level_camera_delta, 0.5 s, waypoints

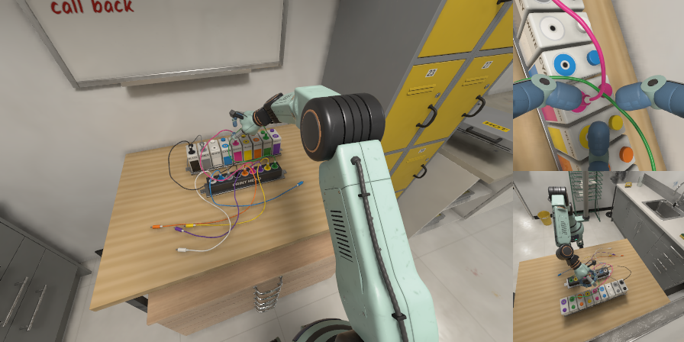R -88 453 710, -63 63 45, 43 -20 88, 30, tips 0 -23 132, 20 12 132, -19 11 133. Base. Camera 647, 0 70 72, 100 0 0

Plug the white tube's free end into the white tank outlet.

R461468382540425452500t500499500i500500500m500499500 B500500500
